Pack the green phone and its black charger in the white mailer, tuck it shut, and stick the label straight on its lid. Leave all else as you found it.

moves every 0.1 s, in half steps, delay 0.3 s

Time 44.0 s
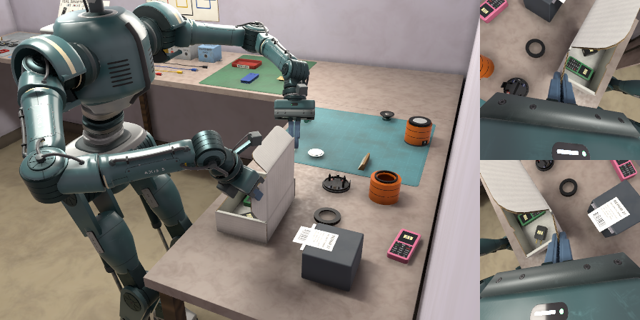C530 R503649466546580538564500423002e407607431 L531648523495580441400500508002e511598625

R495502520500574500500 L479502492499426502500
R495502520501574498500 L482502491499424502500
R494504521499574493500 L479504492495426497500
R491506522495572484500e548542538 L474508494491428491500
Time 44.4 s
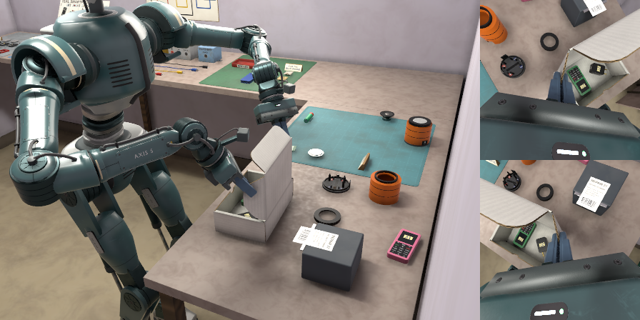C530 R501649470559580510517500401002e402608429 L526648523526580446410500457002e509601628

R483514525491562469500e529554539 L468516502480438477500
R472522524486550453500e504566540 L462522505472450461500
R468532520481532441500e480560530 L461530511469470451500
R466538514477514439500e462552521 L465534516469488446500
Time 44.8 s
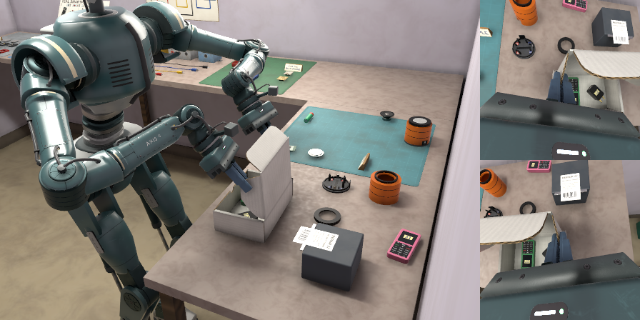C530 R499649475562575476465499406002e411615435 L521648521556574463444501417002e510610616

R470538510475502447500e460546518 L472532515473500451500
R477532506479502458520e470538519 L481526511480500465500
R487522503487502473500 L488516505487500478500
R495512502495500488523 L495508502493500487500
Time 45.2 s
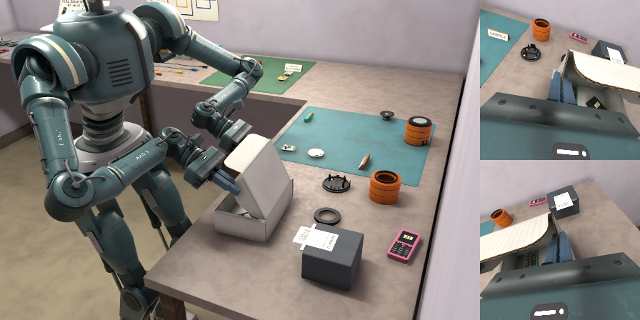C530 R492655479581540456450506414002e408627442 L514655524584540462459497409002e504624610

R487502507496500504500 L497504501
R467496517492498516500 L499502502498500499500
R461496520485490535500
R470502516478484556500e518474482
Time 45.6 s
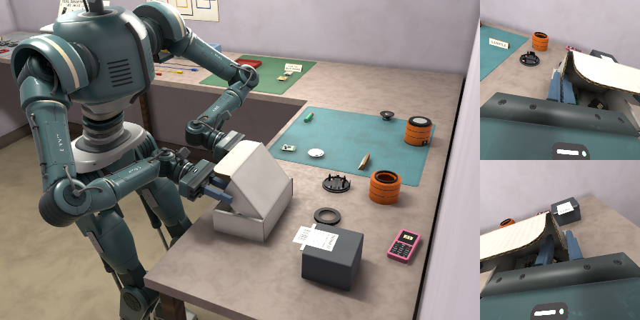C530 R490659480586523454451507413024e403632444 L511657525588524459459496409002e500629610

R478504513475476568500e534462481
R478504516475470572500e538458483
R478500518476464571500e537454485
R476498521479460568500e540452487 L500500500
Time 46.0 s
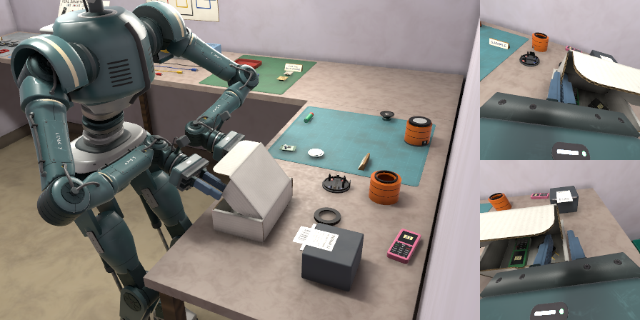C530 R483658484580542457460483410029e404630442 L511658525588523459459496409002e500629611

R476494526484456568500
R475486532489452566516
R481462546492454556500
R493434568496462543500e584450529
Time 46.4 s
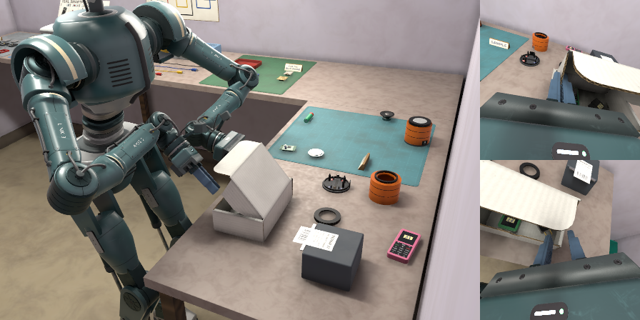C530 R478658487564569465495458409029e412621439 L511658525588523459459496409002e500629611

R521420564500462540500e592420531
R557418542502454546500
R578432519506446550500
R581454512513440549500
